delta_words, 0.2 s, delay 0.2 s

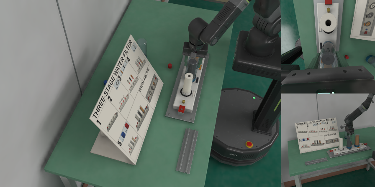R 245 1098 1026, 0 100 0, -98 0 19, 54. Base. Camera 1248, -1 79 61, 100 1 0

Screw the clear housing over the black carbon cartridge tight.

R right 1 cw 1 open 17 B500500500
